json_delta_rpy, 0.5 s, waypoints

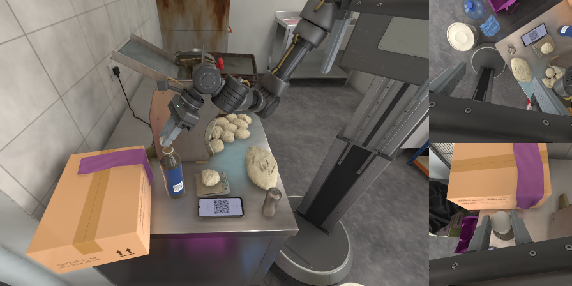R 578 -449 275, 59 -26 -77, -40 -92 0, 32. L 452 -67 538, 0 0 -100, 0 -100 0, 110. Camera 805 -42 650, -55 -51 -66, -69 73 1

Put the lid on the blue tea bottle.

{"right": {"position": {"x": -1.2, "y": 2.6, "z": -6.6}, "rotation": {"roll": 0.0, "pitch": 0.0, "yaw": -0.2}, "grip": 0.00}, "left": {"position": {"x": 0.2, "y": 0.1, "z": -0.7}}}
